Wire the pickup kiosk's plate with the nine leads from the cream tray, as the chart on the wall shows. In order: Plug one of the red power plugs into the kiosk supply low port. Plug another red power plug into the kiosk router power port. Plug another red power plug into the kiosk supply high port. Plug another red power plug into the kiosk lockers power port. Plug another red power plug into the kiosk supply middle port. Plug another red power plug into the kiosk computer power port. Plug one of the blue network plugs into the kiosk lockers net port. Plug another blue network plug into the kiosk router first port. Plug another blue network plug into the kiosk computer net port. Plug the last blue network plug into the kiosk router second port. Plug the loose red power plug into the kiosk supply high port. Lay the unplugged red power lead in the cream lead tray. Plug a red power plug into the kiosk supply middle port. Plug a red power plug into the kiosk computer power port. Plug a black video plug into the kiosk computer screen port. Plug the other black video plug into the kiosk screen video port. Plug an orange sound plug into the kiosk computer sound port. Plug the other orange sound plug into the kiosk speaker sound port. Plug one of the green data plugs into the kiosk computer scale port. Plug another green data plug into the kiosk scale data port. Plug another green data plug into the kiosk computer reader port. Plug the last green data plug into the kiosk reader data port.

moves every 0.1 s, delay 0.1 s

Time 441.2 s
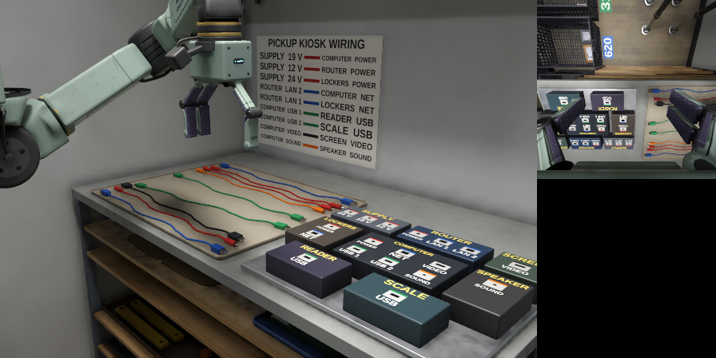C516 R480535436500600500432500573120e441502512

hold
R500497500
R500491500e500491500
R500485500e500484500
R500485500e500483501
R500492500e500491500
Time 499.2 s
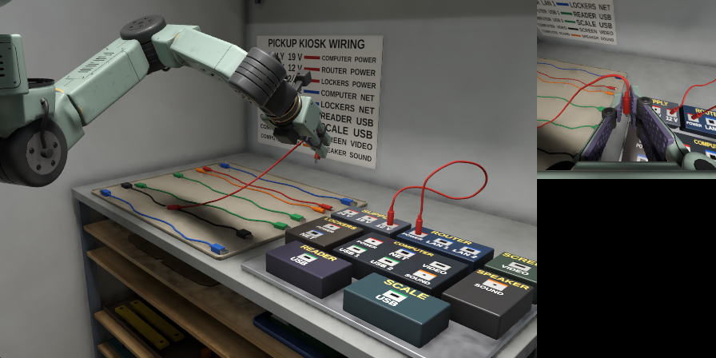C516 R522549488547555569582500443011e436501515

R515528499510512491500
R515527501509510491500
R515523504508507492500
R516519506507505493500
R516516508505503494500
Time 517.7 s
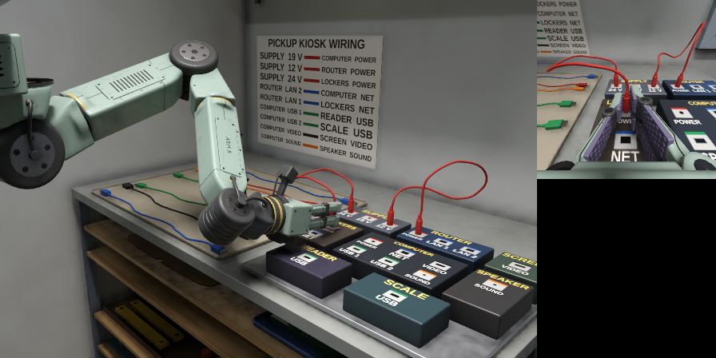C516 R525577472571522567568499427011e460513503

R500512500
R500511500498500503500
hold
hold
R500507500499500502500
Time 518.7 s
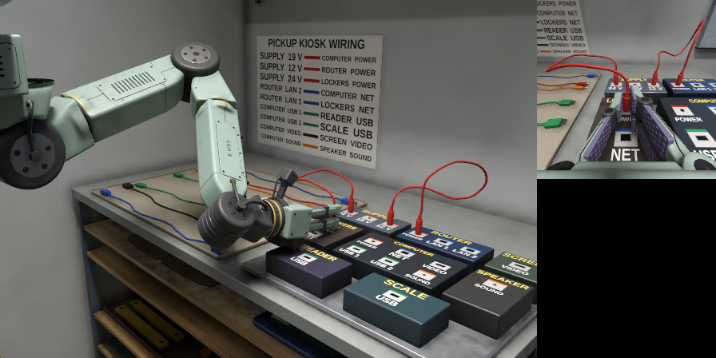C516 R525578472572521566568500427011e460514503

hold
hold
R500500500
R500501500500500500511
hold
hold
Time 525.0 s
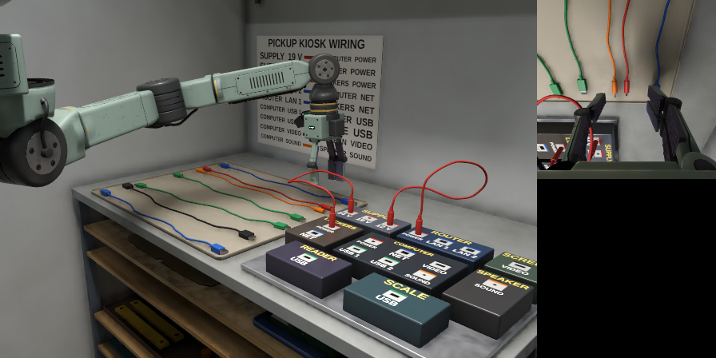C516 R530576531505600495573500569066e439531523

R499513503
R499515503500500500467
R499516503
R499515502500500500476
R499513502
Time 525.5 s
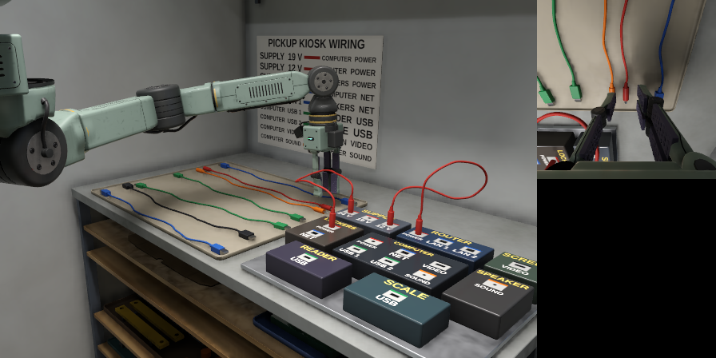C516 R530584532505600495572500569029e438534524

R499511502
R499510501
R500509500
R500508500
R500507500
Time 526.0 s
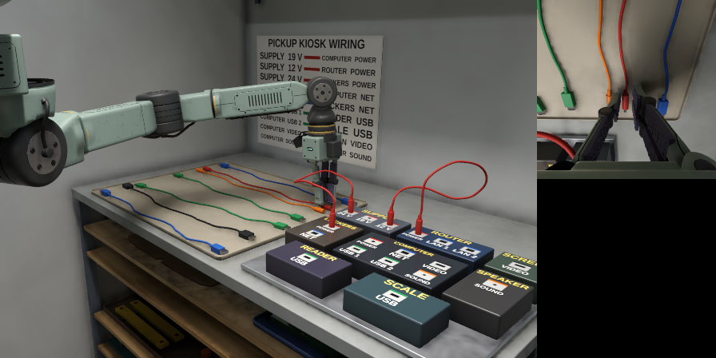C516 R529589533505600495572500569018e437537524

R500506500
R500505500
R500503500
hold
R500501500500500500489
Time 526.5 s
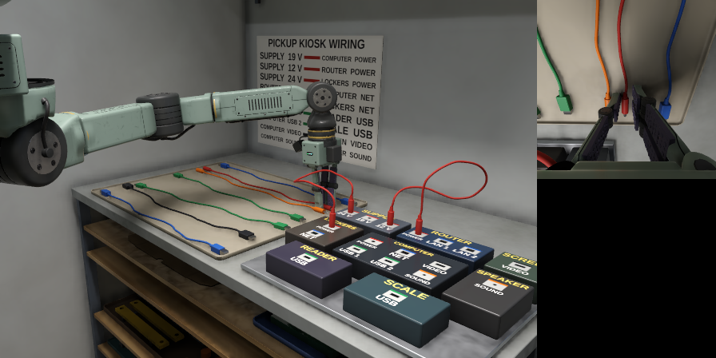C516 R529591533505600495572500569018e437538524

hold
hold
hold
hold
hold
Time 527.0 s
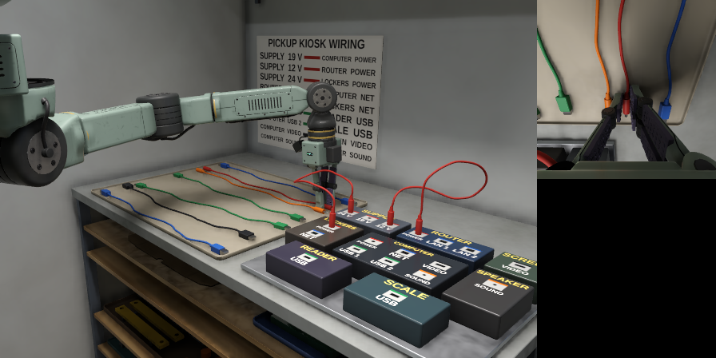C516 R529592533505600495572500569011e437538524

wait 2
R500492500500502500500
R499483501501503501500
R499473501503505502500
R499467502504507503500
R499461502506509505500
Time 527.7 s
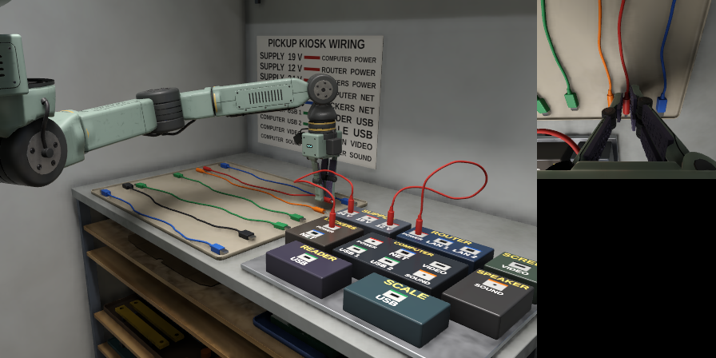C516 R529585533503600496575500566011e438535524

R499456501508511506500
R502452498510512506500
R504451497511513507500e516462481
R506450495511513507500e518461477
R509449493512512506500
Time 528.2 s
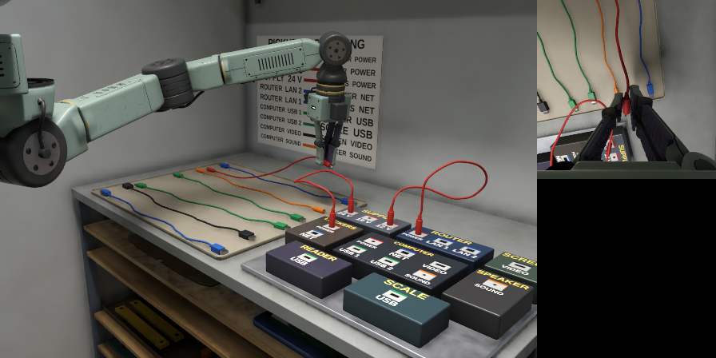C516 R529562533494599511587500549011e445518517

R510455492512512504500
R512460491512512504500
R512468491513512504500
R512476490514512504500
R512485488514513503500
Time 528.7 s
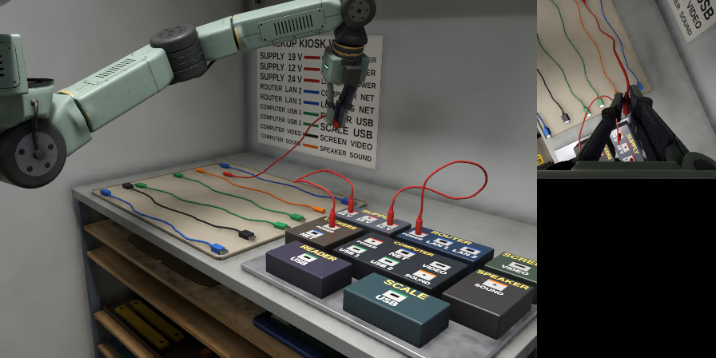C516 R535539529490593534596500529011e453504505

R511491484513513502500e503495494
R509496475513512502500e502497496
R507500466512511501500
R505503458512511501500
R504506453511511500500
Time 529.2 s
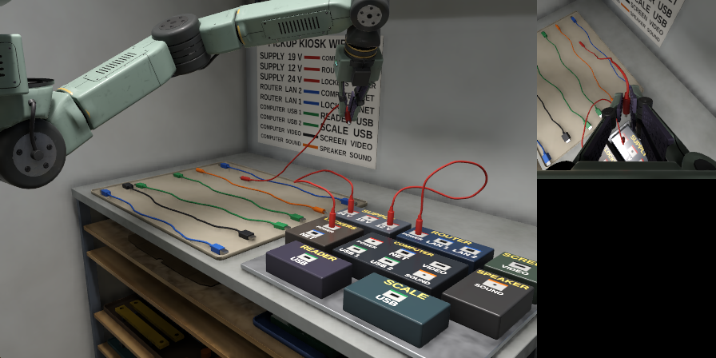C516 R540535518497581558600500506011e455500501

R503510452511510500500
R502514454511510499500
R503518461512510499500
R502523468513510498500
R502528473514510497500
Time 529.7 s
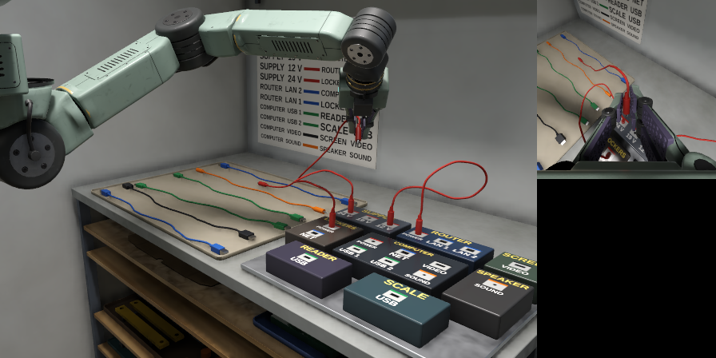C516 R542541494510567574599500487011e459498496

R502531477515510497500
R502532480515510496500
R502532482515510496500
R503529487513508496500
R505526492512506495500e514510486
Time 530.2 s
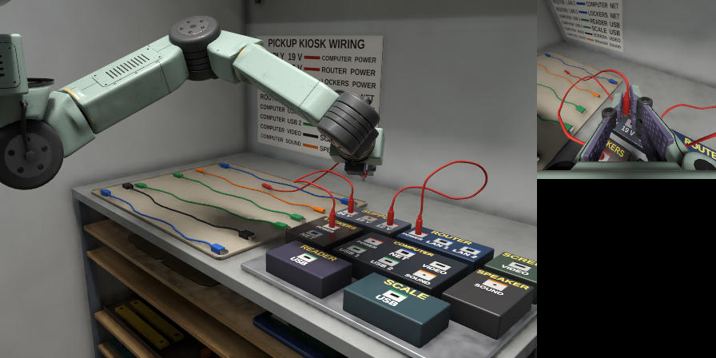C516 R543557482528543586595500469011e465503491

R506524500510504496500e513509487
R507519505509502496500
R506514508507501497500
R504511508505501498500
R503506505
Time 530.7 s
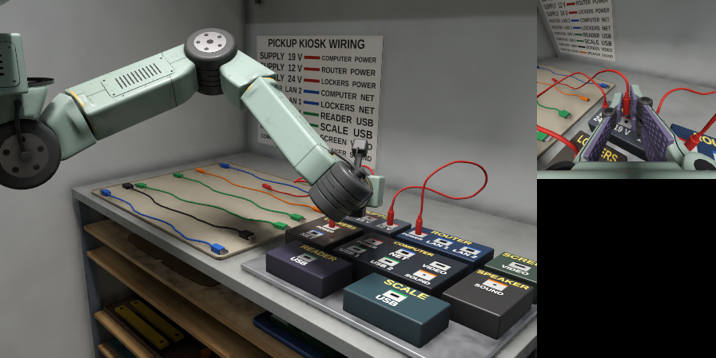C516 R546568482536524590593500463011e472509486

hold
R500500500
hold
hold
R500505501
R500511501501500500500
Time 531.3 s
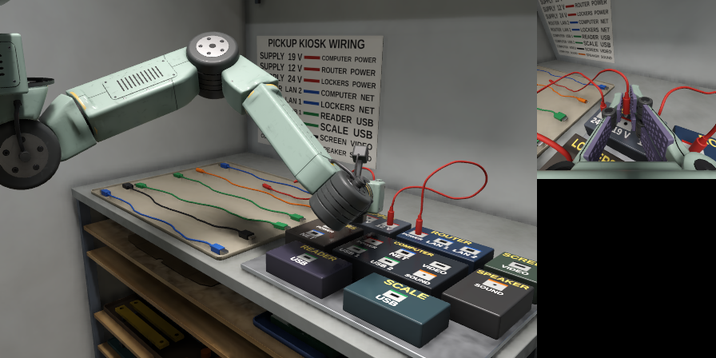C516 R547570484537522590593500462011e472510486

R500512501
R500510501
R500506501
R500504501
R500503501
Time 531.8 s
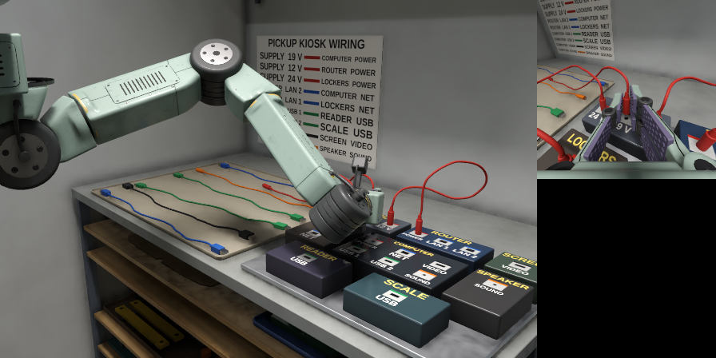C516 R547574484537521590593500462011e474513486

R500504501
R500504500499499500500
R499505499
R499505497499500501500
R498505496
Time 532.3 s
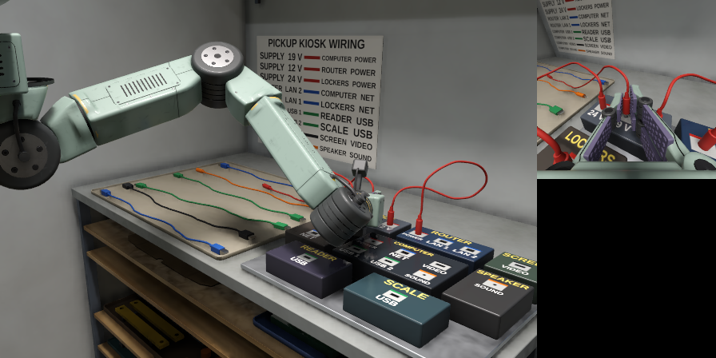C516 R547576484536522591593499463011e474514486

R498504495
hold
R498504496
hold
hold
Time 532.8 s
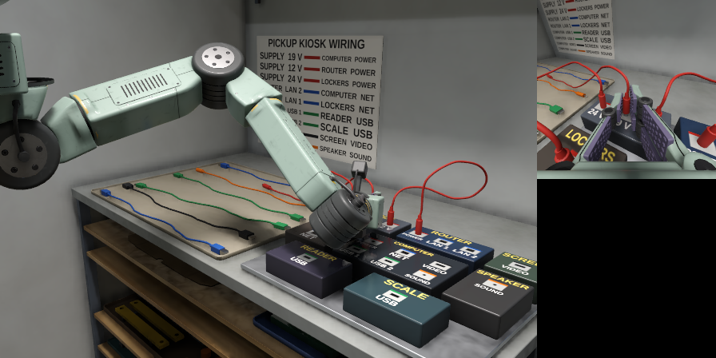C516 R547576484537521591593499463011e474515486

hold
R499506498
R499509498498500502500
R499511499497500502500
R499511499
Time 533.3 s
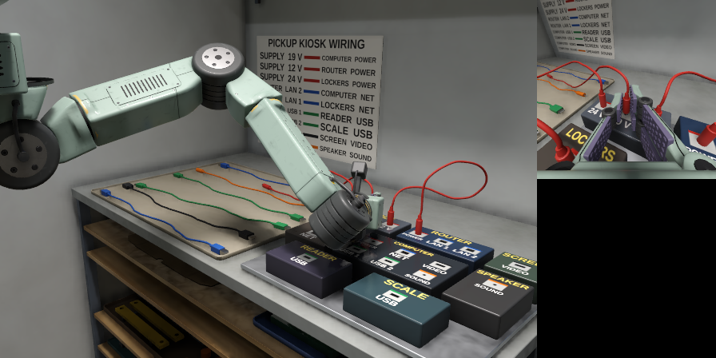C516 R547576483537521591593499463011e474515485

R500512499
R500514499
R500513500497500502500
R500515500
hold
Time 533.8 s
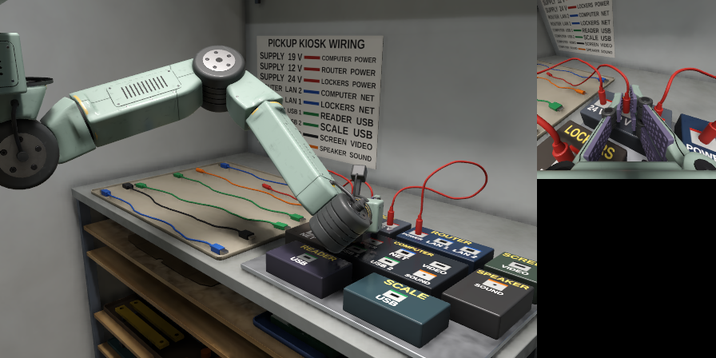C516 R547578483536522591593499463011e475516485

hold
R500512501497501503500
hold
hold
R500508500499500502500
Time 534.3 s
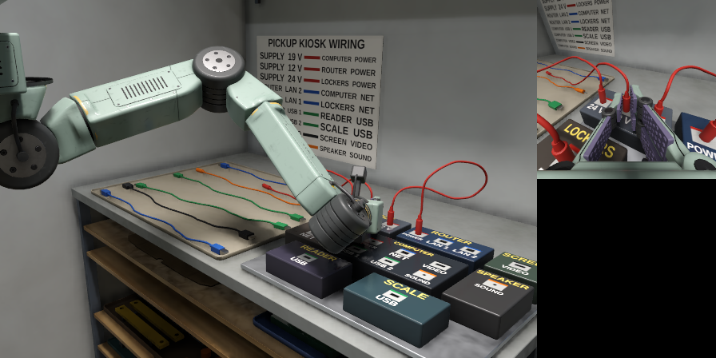C516 R547578483537522590593499463011e475516486

R500504500500500501500
R500501499500500501500
R500499499500500501500
R500498500
hold
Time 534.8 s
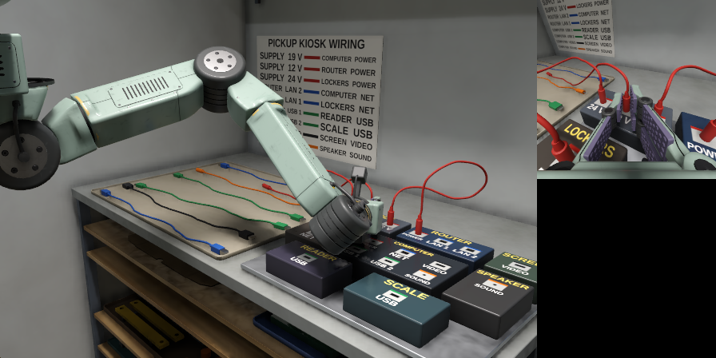C516 R547578483536522591593500463011e475516485

hold
R500500500
R500501500500500500511
hold
hold
hold
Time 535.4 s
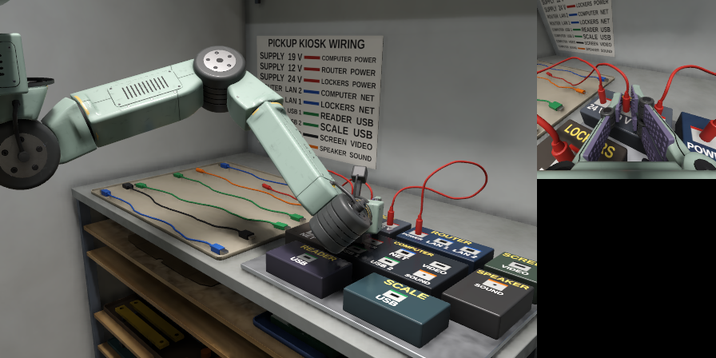C516 R547578483536522591593500463017e475516485

R500500499
R498497495497500501500
R495493490494500502500
R494487488491501503500
R494481488489502505500
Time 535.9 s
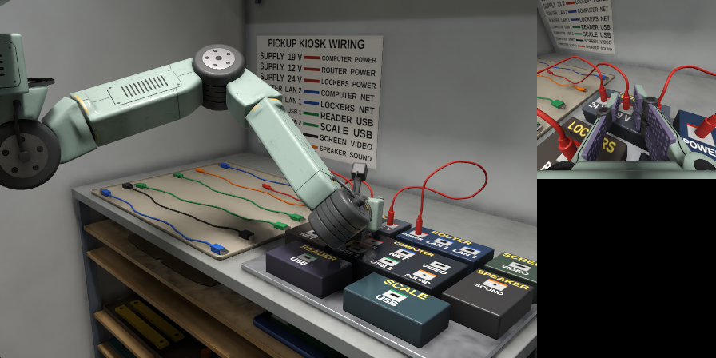C516 R546577481536526589593500463022e474515486

R494473492487504506500
R494469497485505507500
R495466501485506508500
R495465504485508508500e468488530
R495465508486511507500e466498535
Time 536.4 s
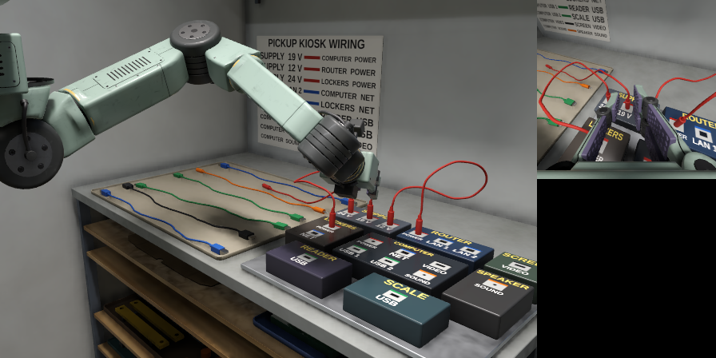C516 R543563478538551577590500456022e463503495

R494467513488513507500e466506536
R493469515491514507500e466504531
R493470516492516507500e467509529
R492470517492517507500e470514527
R492472519493516507500e472512523
